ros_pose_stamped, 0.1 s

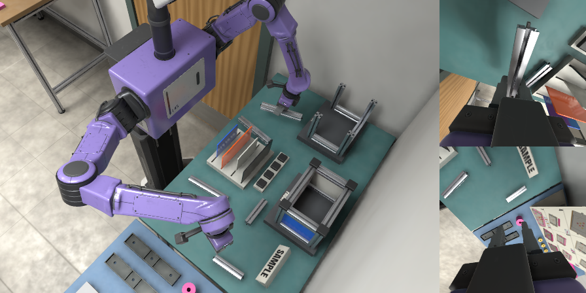R 530 -329 297, 0 0 -100, 95 -32 0, 38. L 345 311 112, -23 -5 -97, 26 -97 -1, 25. Base. Camera 712 -550 1239, -33 42 -84, 78 63 1
right_pose: {position: {x: 0.5303, y: -0.3287, z: 0.2973}, orientation: {x: 0.812, y: 0.583, z: 0.003, w: 0.000}}
right_gripper: {position: 0.0376}
left_pose: {position: {x: 0.3451, y: 0.3108, z: 0.1124}, orientation: {x: 0.985, y: 0.129, z: -0.118, w: 0.009}}
left_gripper: {position: 0.0246}
base: {forward: 0.0000, left: 0.0000, turn_left: 0.000}

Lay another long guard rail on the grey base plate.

right_pose: {position: {x: 0.5305, y: -0.3288, z: 0.2972}, orientation: {x: 0.812, y: 0.583, z: 0.003, w: 0.000}}
left_pose: {position: {x: 0.3872, y: 0.3408, z: 0.1488}, orientation: {x: 0.944, y: 0.314, z: -0.098, w: 0.029}}
left_gripper: {position: 0.0000}
